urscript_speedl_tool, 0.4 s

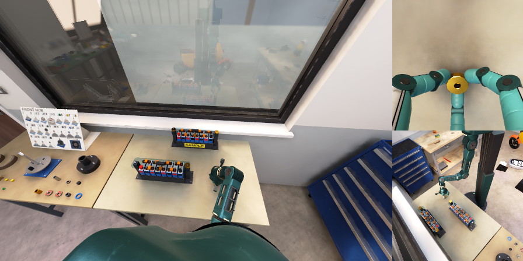R 123 785 314, 0 100 0, 65 0 -76, 24, tips 0 -20 152, 17 10 152, -18 10 152. Base. Head 34 46. Camera 1651, 0 72 70, 100 0 0

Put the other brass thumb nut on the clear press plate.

speedl(in_tool([-0.001, -0.064, -0.092, 0.00, 0.00, -0.25]), a=5)
rq_move(240)
set_thumb([0.000, 0.000, 0.000])
set_index([0.000, 0.000, 0.000])
set_middle([0.000, 0.000, 0.000])
set_base([0.000, 0.000, 0.000])
set_head([0.00, 0.00])
